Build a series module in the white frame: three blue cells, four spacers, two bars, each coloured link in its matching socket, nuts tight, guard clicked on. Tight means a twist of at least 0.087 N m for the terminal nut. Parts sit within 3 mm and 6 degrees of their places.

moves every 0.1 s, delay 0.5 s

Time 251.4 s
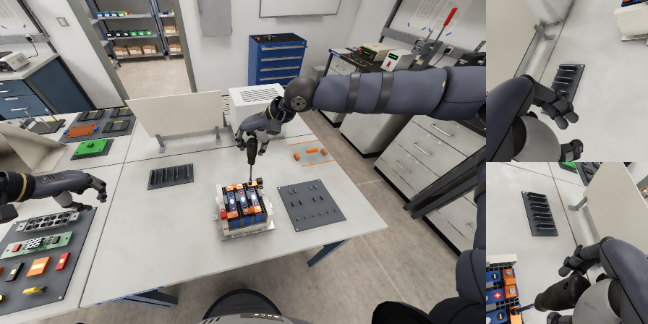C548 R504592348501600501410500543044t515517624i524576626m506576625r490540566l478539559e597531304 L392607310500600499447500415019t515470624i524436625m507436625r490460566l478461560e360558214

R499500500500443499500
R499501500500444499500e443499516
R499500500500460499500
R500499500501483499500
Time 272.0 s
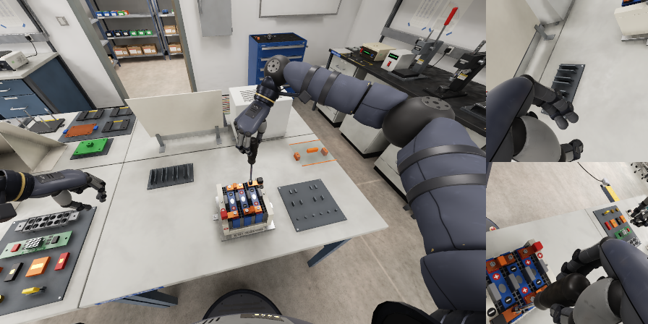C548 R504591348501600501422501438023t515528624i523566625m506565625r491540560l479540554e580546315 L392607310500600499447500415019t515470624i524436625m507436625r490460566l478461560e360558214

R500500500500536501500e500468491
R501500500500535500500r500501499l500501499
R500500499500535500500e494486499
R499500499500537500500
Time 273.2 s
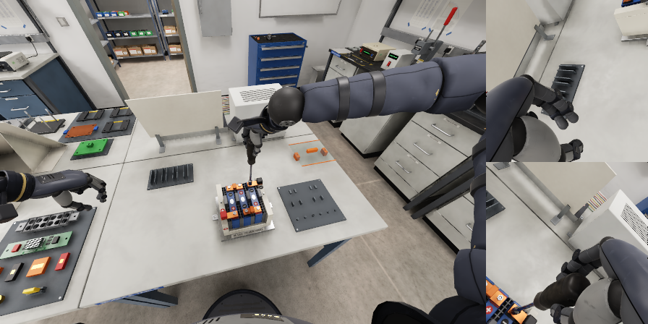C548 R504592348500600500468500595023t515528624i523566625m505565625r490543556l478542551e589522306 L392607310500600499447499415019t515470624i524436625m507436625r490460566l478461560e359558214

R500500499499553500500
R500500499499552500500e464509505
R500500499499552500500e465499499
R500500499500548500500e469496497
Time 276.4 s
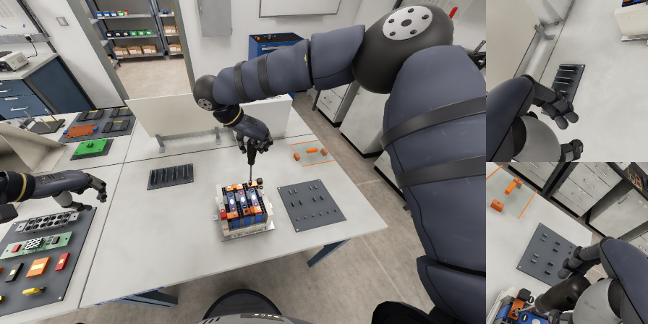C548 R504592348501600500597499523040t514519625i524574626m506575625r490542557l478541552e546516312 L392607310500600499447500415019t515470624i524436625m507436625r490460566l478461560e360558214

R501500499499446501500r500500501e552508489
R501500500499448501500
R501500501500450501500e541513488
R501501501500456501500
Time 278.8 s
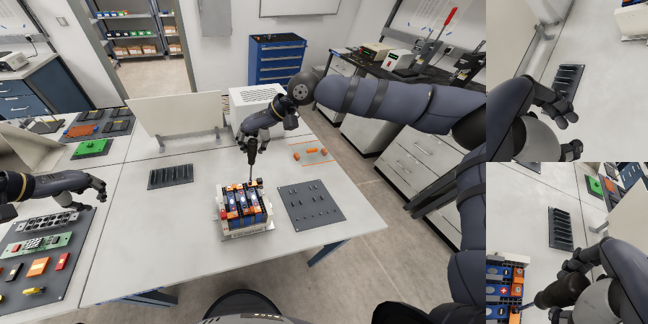C548 R505592348500600500403500523029t515524625i524568626m506569625r490540566l479539560e598539305 L392607310500600499447500415019t515470624i524436625m507436625r490460566l478461560e360558214

Rt502524493i498489497m499493496r500500497
Rt502525492i498488496m499490496l501500497
R500500500500507499500t502523493r500500497
R500500500500521499500i499487496r500500497l501501497e501480495
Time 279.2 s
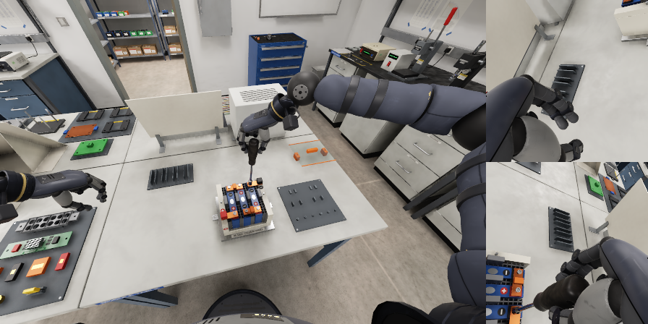C548 R505592347500600500403500523026t515524625i524566626m507564626r490540566l479539560e598539305 L392607310500600499447500415019t515470624i524436625m507436625r490460566l478461560e360558214

R500500499500532500500t503523493
R500500499500535500500t506523493i499489497r500500497l500500498
R500500499500536500500i498490497m500489496l500500498e493488501
R500500500500537500500
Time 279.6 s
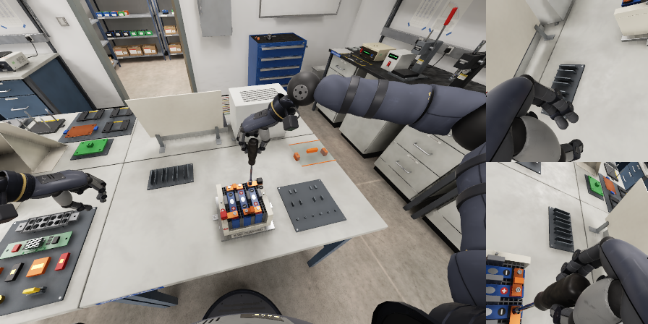C548 R505592347500600500403500525023t515527624i523565625m506565625r491540563l479539557e598539305 L392607310500600499447500415019t515470624i524436625m507436625r490460566l478461560e360558214

R500500501500530500500t510523493m499488495r499501498l500501498
R501500501500522500500
R501500500500518500500
R500500499500516500500t511523493r500501499l500501499
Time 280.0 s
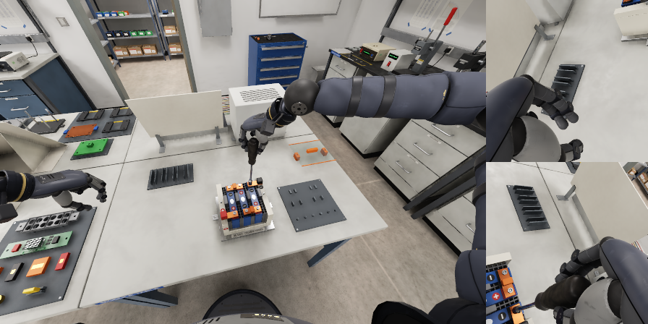C548 R505592348501600500424501565022t510527624i525564625m506566625r491540559l479540554e597530303 L392607310500600499447500415019t515470624i524436625m507436625r490460566l478461560e360558214

R501500500500497500500
hold
Ri498489497r500502499
hold
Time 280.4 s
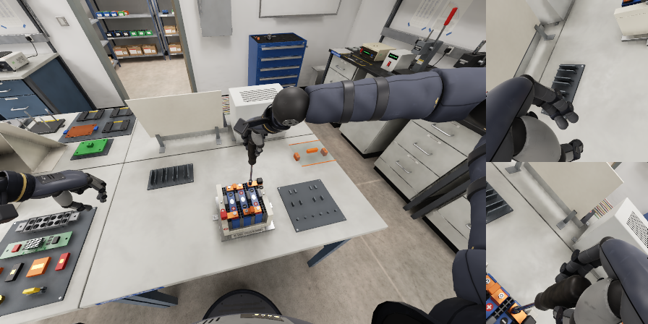C548 R505592347500600500456500590023t511527624i524563625m507566625r490541557l479541552e594528305 L392607310500600499447500415019t515470624i524436625m507436625r490460566l478461560e360558214

hold
R499500500500523500500
R500500500499545500500t510524492e465487513
R499500500500552500500
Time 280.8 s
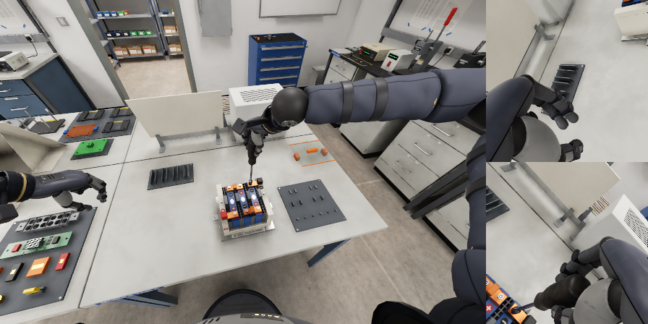C548 R505592348500600500456500590023t513527624i524564625m506565625r490542556l478542551e593528305 L392607310500600499447500415019t515470624i524436625m507436625r490460566l478461560e360558214

R499500500500553499500e451490515
R500500500500554499500
R501500500500550499500
R501500499500531499500t512524493m499486495
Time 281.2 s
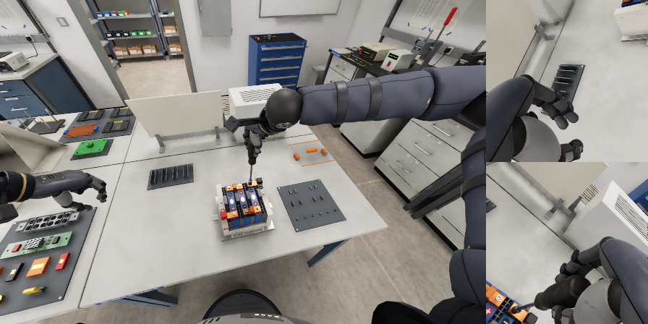C548 R505592348499600500477500597023t512527624i524563625m507566625r490543556l478542551e590528307 L392607310500600499447499415019t515470624i524436625m507436625r490460566l478461560e359558214

Re488498501
Rt514524492
R501500499500501500500
hold
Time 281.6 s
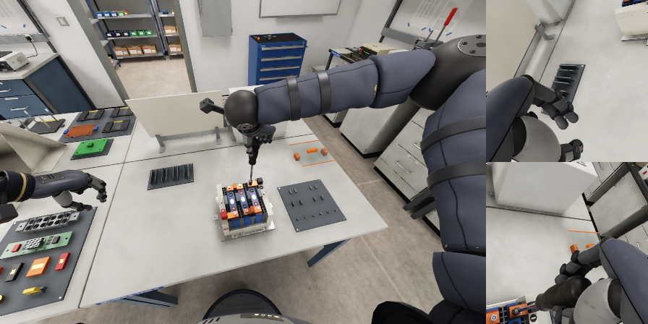C548 R505592348499600500553500585022t512527624i524562625m507566625r490543556l478542551e572524313 L392607310500600499447500415019t515470624i524436625m507436625r490460566l478461560e360558214

R500500500500499500500
R500500500500486500500
R501500499500474500500
R502499499501477500500
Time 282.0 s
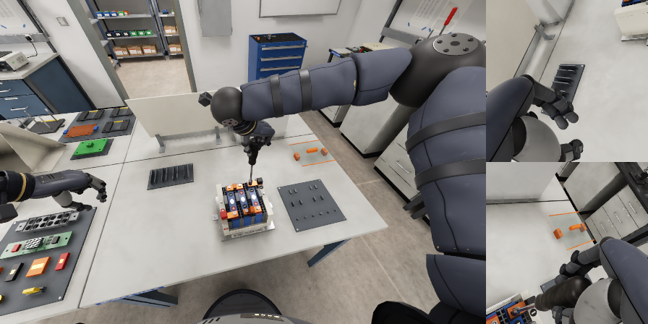C548 R505592347500600500567500575022t512527624i524562625m507567626r490543556l478542551e565523314 L392607310500600499447499415019t515470624i524436625m507436625r490460566l478461560e360558214

R502498499501485500500
R500497500500489500500
R498496500500491500500t505524492i497488496m499489495e508494496
R499495500501493500500t503524492m499490495e506496497
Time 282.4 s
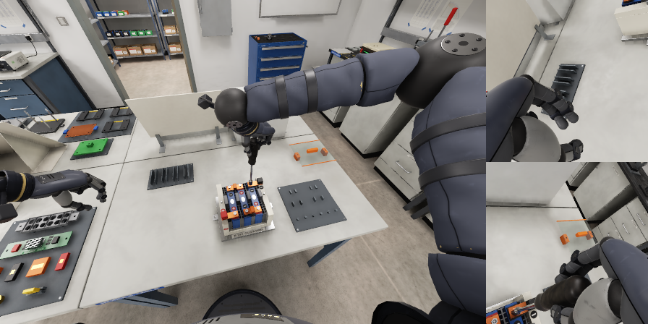C548 R505592347500600500554500584023t515527624i525563625m507566625r490543556l478542551e567523313 L393607310500600499447500415019t515470624i524436625m507436625r490460566l478461560e360558214

R500494499501496500500e504497498
R501494499500508501500t501523493
R501494500500519501500
R499492500t501523493
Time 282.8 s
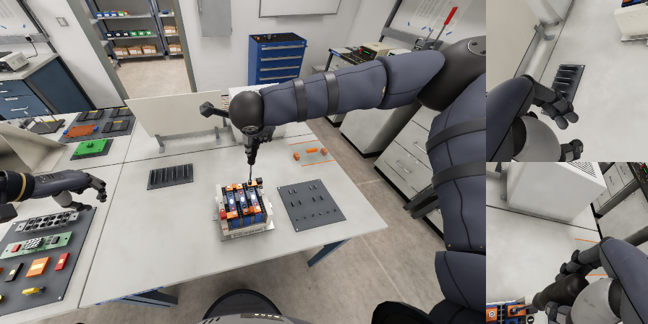C548 R505591347500600500532499595022t521527624i524564626m506564625r490543556l478542551e574524312 L392607310500600499447499415019t515470624i524436625m507436625r490460566l478461560e359558214

R498489500500502499500
R496484505497494499500
R492481511493488498500
R483486520488481497500
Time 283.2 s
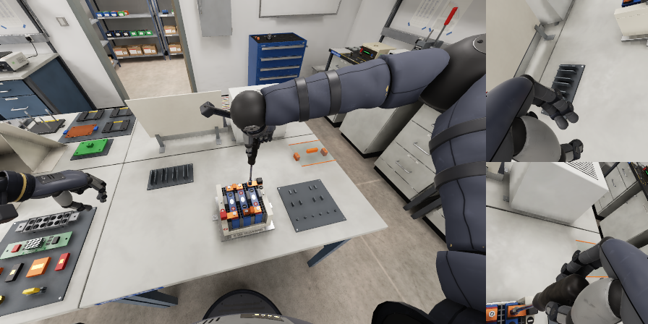C548 R505591347500600500536500593022t520527625i523565626m506564625r490543556l478542551e574523311 L392607310500600499447499415019t515470624i524436625m507436625r490460566l478461560e359558214

R472496528483474497500t502523492i499488496
R467508532480472498500t499521493i499489496m500492497
R468513531481473500500t498523492i499488496m500491496
R475515523485478501500
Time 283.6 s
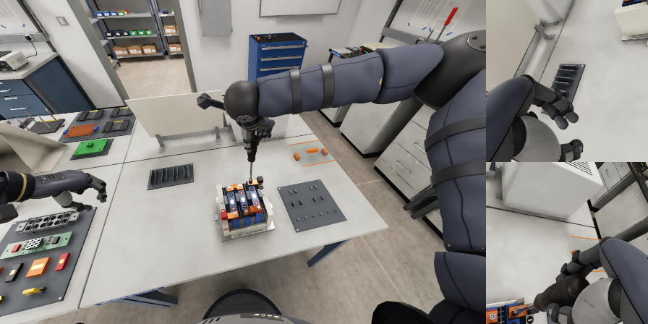C548 R504587349501600497536503593023t518527625i523564626m506565625r490543556l478542551e572522312 L392607310500600499447499415019t515470624i524436625m507436625r490460566l478461560e360558214

R484513514489485501500m500491496
R493508505494493501500t499523492
R498503500
hold
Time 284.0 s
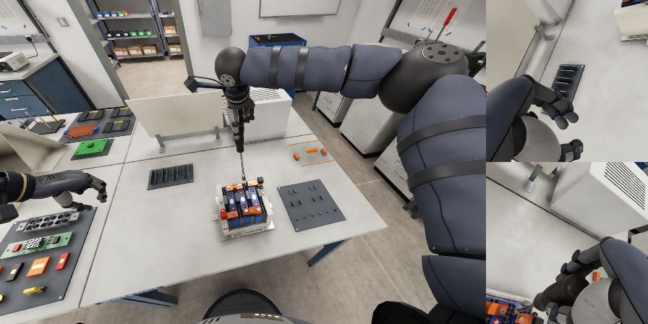C548 R492586361511596473500527596022t519527625i523564625m506564625r490543556l478542551e563527315 L392607310500600499447500415019t515470624i524436625m507436625r490460566l478461560e360558214

hold
hold
hold
Lt500501501i500498501m500501500
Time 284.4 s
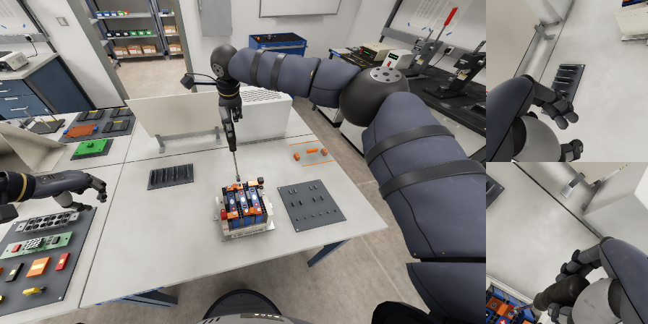C548 R486590366515591462482540590022t517527624i524564625m506565625r490543556l478542551e551535318 L392607310500600499447499415019t515470624i524436625m507436625r490460566l478461560e360558214

Rt499523493i498489497m500489496 Lt499509502i499488502m499507496
R501500500500499500500 Lt499524502i497473502m498518477
Re500497499 Lt500535499i496465498m499519461
Lt501532497i493472496m499510459
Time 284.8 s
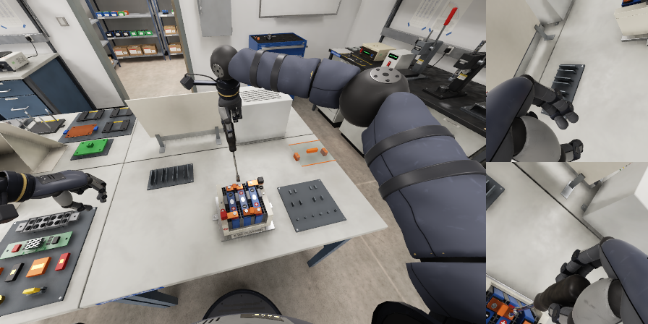C548 R486590366515591462482540590022t517527624i524564625m506565625r490543556l478542551e551535318 L392607310500600499447500415019t515470624i524436625m507436625r490460566l478461560e360558214

Li494485496m501502478
R500499499 Lm501500489
Lm501500496
hold
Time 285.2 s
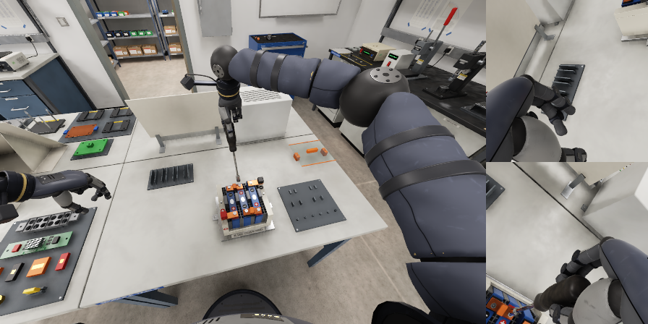C548 R486590366515592463482540590023t515527624i523564625m506565625r490543556l478542551e551535318 L392607310500600499447500415038t514486627i522416628m505451609r490460566l478461560e360558214

hold
R500500500 Lm500500499
hold
hold
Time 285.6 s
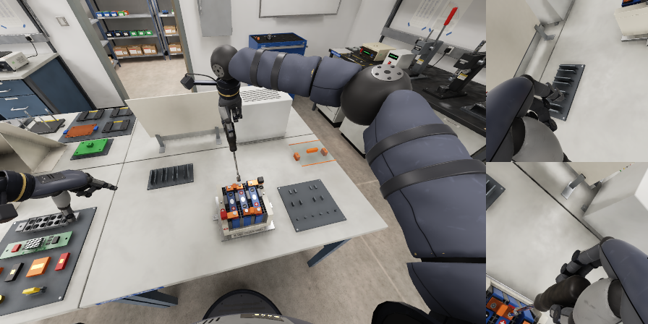C548 R486590366515592463482540590023t515527624i523564625m506565625r490543556l478542551e551534318 L392607310500600499447500415071t515512623i516395624m506457576r490460566l478461560e360558214

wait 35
R501498500 L502500500t500497501i500502501
R507492500 L512501503500502500500t500487501i500514501
R515486501 L525502508500505500500t500485501i500516501
R521487502 L540503513501508501500t500488500i500513500
R525491504 L551504516502510501500t500489500i500512500
R531493505 L557505517501510501500t500487500i500513500
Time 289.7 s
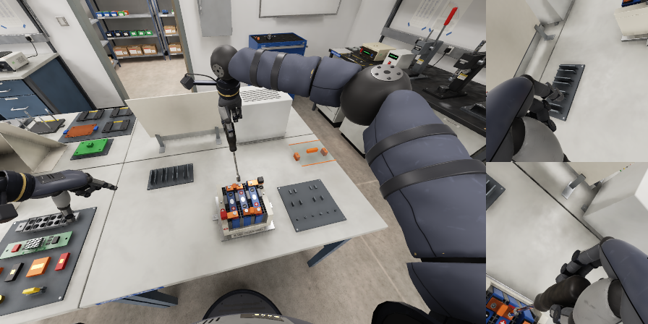C548 R486590366515591463482540590023t515527624i523564625m506565625r490543556l478542551e551534318 L392607310500600499447500415071t515512623i515395624m506457574r490460566l478461560e360558214

R538494505e530494495 L558505518501511501500t500486500i500513500
R547495505 L557504518502511500500t500489500i500511500
R555495506 L557504517502511500500t500491500i500504500e511484559
R559495506 L558505517502511500500t500498500i500503500e517484562
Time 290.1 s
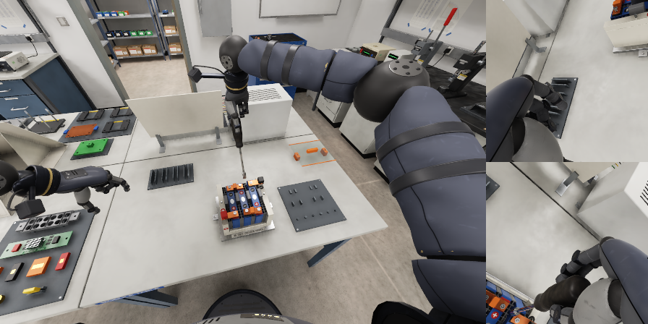C548 R493585367516592463482540590023t515527624i523564625m506565625r490543556l478542551e556532318 L406608314499600500439500421047t515496624i515412625m506457574r490460566l478461560e358555222

R560496507 L558504517502511501500t500497500e524488562
R559497507 L558505517502511500500i500504499e529492559
R558496507 L557505518502511500500t500492498i500509498m500500498r500500498l501499498
R555495506 L556504518502511500500t500497499i500502500m500499500r501500500l501500500
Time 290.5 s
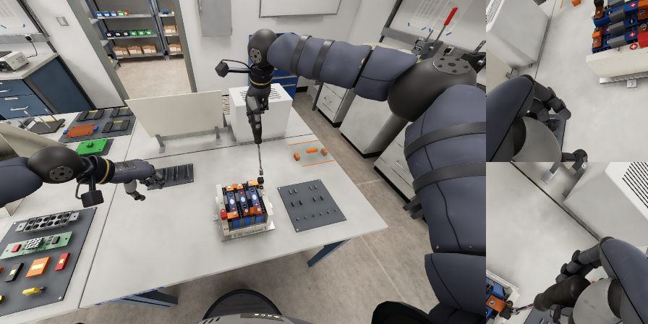C548 R511583369515592463482540590023t515527624i523564625m506565625r490543556l478542551e570531315 L431611322499600502427500432024t515481625i515428625m506457574r490460566l478461560e359549245

R552497505i499491497e524501487 L556505517502511500500t500492498i500506499m500500499r500500499l500500499
R541497504 L557505518502510499500t500503501i500496501m500500502r500500501l500500501
R528497503 L557505518502511499500m500500501
R513499501 L556505517502511500500r500500501e549504535
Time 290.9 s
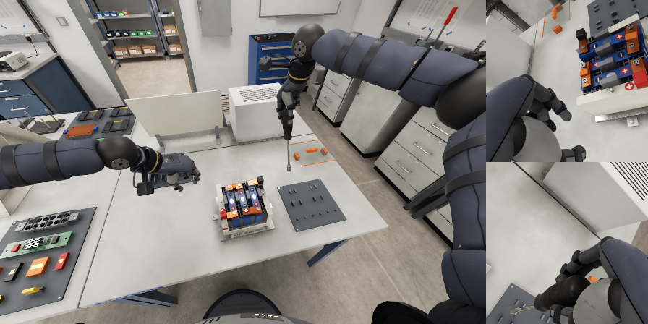C548 R537581372515592463481540590023t515527624i523564625m506565625r490543556l478542551e587531309 L456612330498600504416501445019t515477625i516430625m506457574r490460566l478461560e369543272

L555505518502511500500i499498500e549506530
L552507517502510499500t500501500e549510525
L548509515502509499500
L534511512502507499500
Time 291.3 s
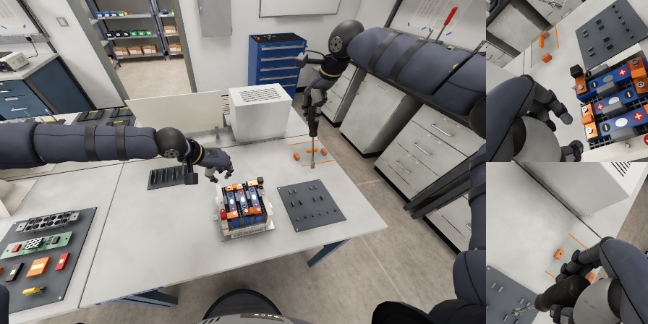C548 R557580374515592463481540590023t515527624i524564625m506565625r490543556l478542551e597533304 L482615338499600507408502460013t515473624i516433625m506457574r490460565l479461559e387543294

R500499500 L519513507501504500500
L506509503
L500503501501500499500
hold
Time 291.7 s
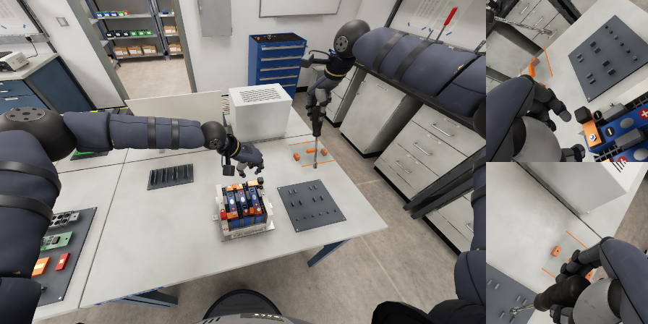C548 R559581374515591463481540590023t515527624i524564625m506565625r490543556l478542551e599533303 L506618345500600509403502476018t515476624i515430625m506457574r490460566l479461560e409546308

hold
L499506500
L499512500499500500500
L498515500499501501500
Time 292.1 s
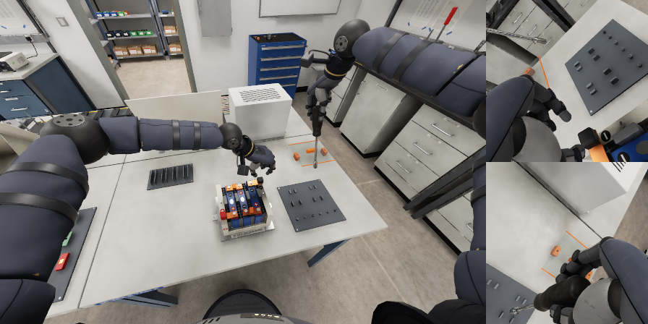C548 R559580374515591463482540590023t515527624i524564625m506565625r490543556l478542551e599533303 L514623347500600510402502481018t515476624i515430625m506457574r490460566l479461560e419552311

L498515500
L499513499500500500500
R500499499 L500508499
L500504499
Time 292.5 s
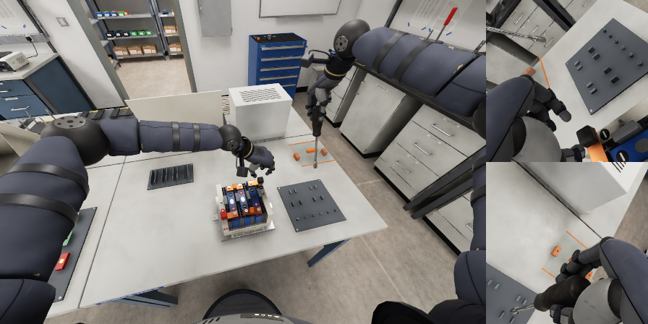C548 R559580374515592463482540590023t515527624i524564625m506565625r490543556l478542551e599533303 L514625348501600510402503481018t515476624i515430625m506457574r490460566l479461560e419553312

hold
L500500500
hold
Lt500496500i500503500
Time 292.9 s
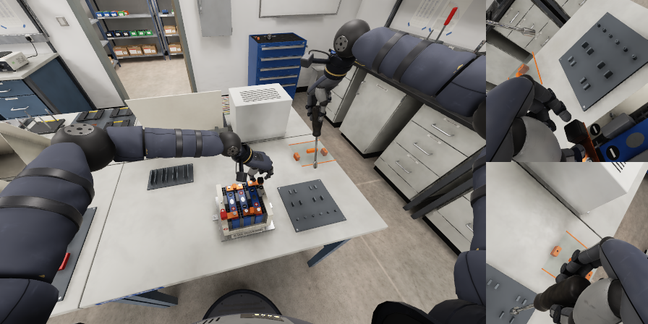C548 R559580374515591463482540590023t515527624i524564625m506565625r490543556l478542551e599533303 L513630347501600509402502481018t515476624i515430625m506457574r490460566l479461560e420557311

Lt500495500i500504500
hold
Lt500496500i500504500
Lt500496500i500504500
Li500504500
Lt500501500i500504500
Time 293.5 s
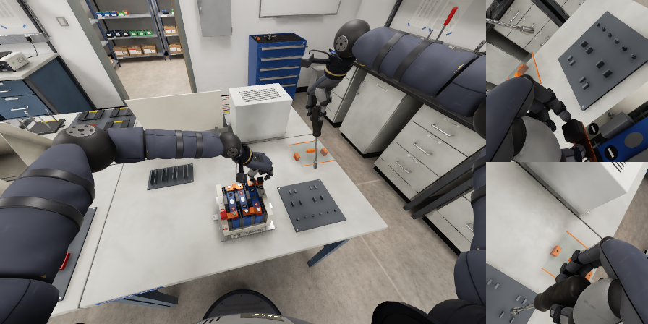C548 R559580374515591463482540590023t515527624i524564625m506565625r490543556l478542551e599533303 L513631347501600509402502481017t515476624i515430625m506457574r490460566l479461560e420558311

Lt500499500i500501500
Lt501487497i502510497m500500499r500500499l500500499
Lt502475492i503521492m500500497r500500497l500500497
Lt503468486i505528487l501500497
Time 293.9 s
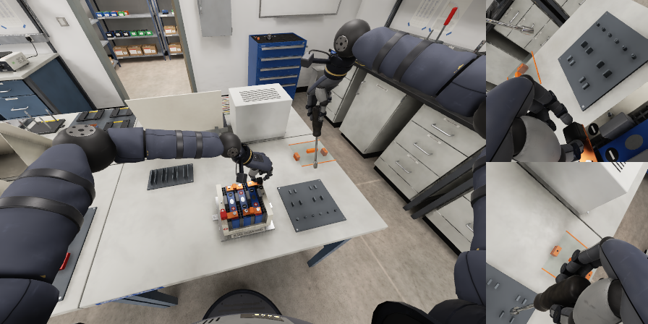C548 R559580374515592463482540590023t515527624i524564625m506565625r490543556l478542551e599533303 L513631347500600509402502481010t515471625i515435625m506457574r490460566l479461560e420558311

L500500501499500500500t503469487i505527488m500500497r500500497
L500500502498500499500t503469487i505528487m500500497r500500497l501499498
L500500503498499499500m500500497l501499498
L500500503498499500500m500500497r500500497l500500498
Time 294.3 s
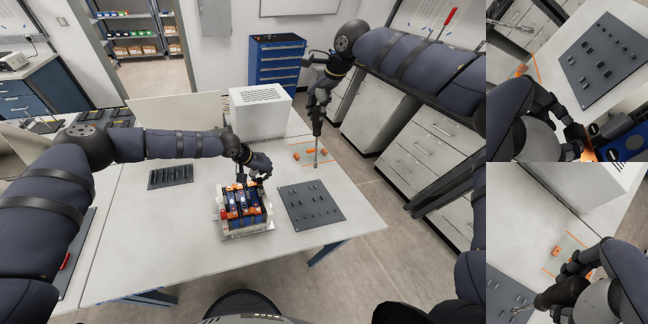C548 R559580374515591463482540590023t515527624i524564625m506565625r490543556l478542551e599533303 L513631348500600509402502481008t515470625i516438625m506457573r490460565l479461559e420558311

L500501504498500500500m500500497l500500498
L500501505498500499500m500500497r500499497l500500498
L500501505498499499500
L500501506498499500500m500500497r500499498l500499498
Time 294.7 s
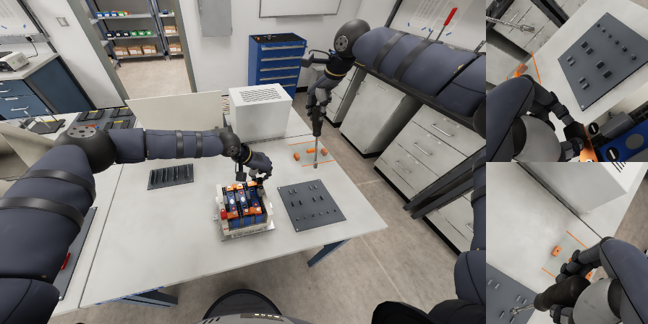C548 R559580374515592463482540590023t515527624i524564625m506565625r490543556l478542551e599533303 L513631348501600507402503481006t516468624i517438625m506456569r490460561l479460556e420559311

L500501506498499500500
L500502507498499499500
Lm500499499r499499499l500499499
hold
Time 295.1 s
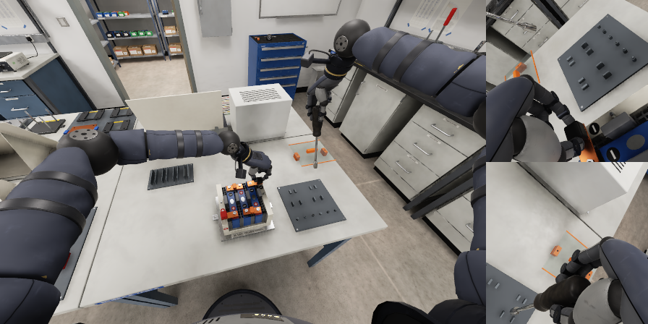C548 R559580374515592463482540590023t515527624i524564625m506565625r490543556l478542551e599533303 L513631349502600504402503480006t517469624i518438625m506456566r490459558l479460553e420560312

L500502504500500500500
Lr500498499
hold
hold
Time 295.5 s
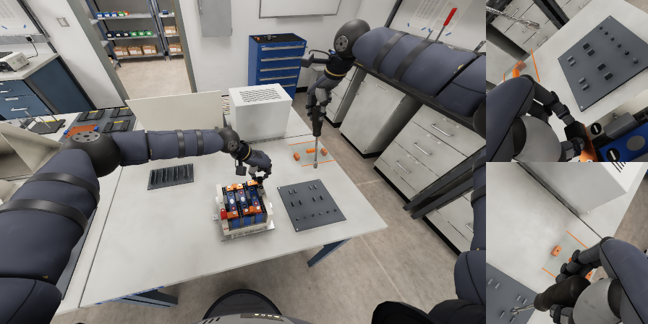C548 R559580374515592463482540590023t515527624i524564625m506565625r490543556l478542551e599533303 L513631350503600501402503479006t517469624i518438625m506456563r490459557l478459552e420561312

L499501504
L499501505
L499502506
hold
L500497503
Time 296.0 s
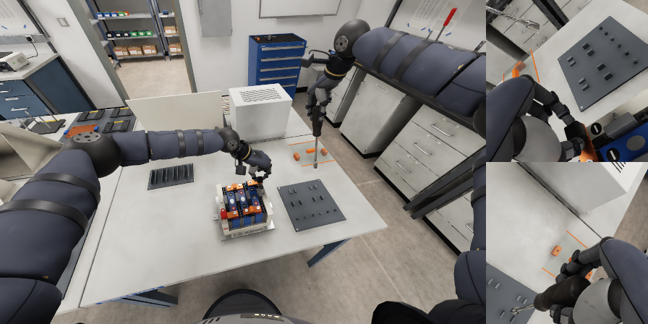C548 R559580374515592463482540590023t515527624i524564625m506565625r490543556l478542551e599533304 L513631350503600501402503479007t517469624i518438625m506455563r490457556l478458551e421562312

L500495503
hold
hold
L500495504
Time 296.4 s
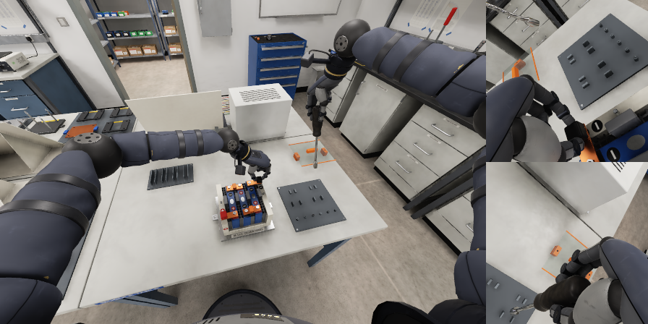C548 R559580374515591463482540590023t515527624i524564625m506565625r490543556l478542551e599533303 L513633350502600500402502479007t517469624i518438625m506455563r490457556l478458551e420562311

hold
hold
L500497503
L500499503
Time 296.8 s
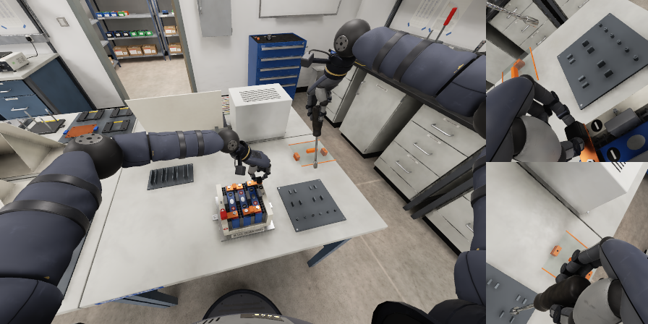C548 R559580374515592463482540590023t515527624i524564625m506565625r490543556l478542551e599533303 L513633351502600500402502479007t517469624i518438625m506455563r490457556l478458551e421563311

L499500502e501496501
L499501502e501497501
L500501502
L500501502
L499502501
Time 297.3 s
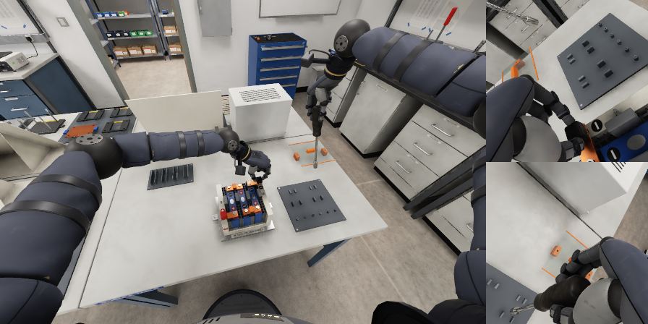C548 R559580374515592463482540590023t515527624i524564625m506565625r490543556l478542551e599533303 L513633351502600500402502479007t517469624i518438625m506455563r490457556l478458551e421563311

L499503501
L499503501
L499503501t503470487
hold
